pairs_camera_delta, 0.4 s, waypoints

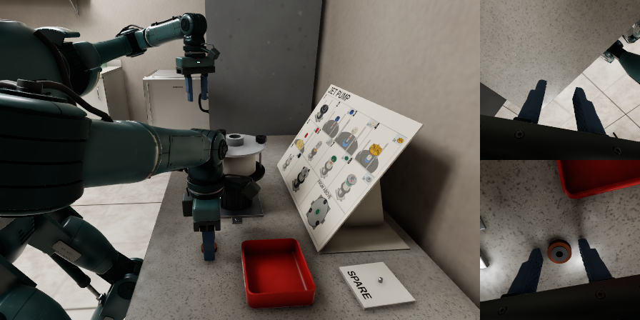R -61 168 589, 0 91 41, 8 41 -91, 50. L -137 -202 936, -1 92 39, -82 22 -52, 37. Base. Camera 404, 0 -92 -40

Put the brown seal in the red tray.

R: position x=+0 y=+1 z=+1 rotation rx=+0.3 ry=+0.1 rz=-0.1 grip=-40 | L: position x=+0 y=+0 z=+0 rotation rx=+0.0 ry=+0.2 rz=+0.2 | base forward=+0 left=+0 turn_left=+0.0
